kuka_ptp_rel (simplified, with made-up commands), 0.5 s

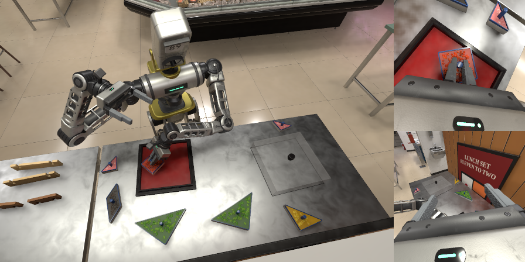R joints 74 64 -5 130 -80 79 16, 342 -193 1307, 72 64 -26, 69 -69 20, 110. L joints 59 -6 -73 98 -126 74 9, 325 -226 929, 7 -61 -79, -99 -12 0, 13. Torso joints 387. Base. Camera 811 -177 1782, -54 22 -81, 39 92 -1

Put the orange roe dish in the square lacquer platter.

L: PTP_REL {A1 -0.77, A2 0.31, A3 -0.78, A4 -0.45, A5 -0.60, A6 -1.08, A7 -0.43}
L: GRIP(0.1)
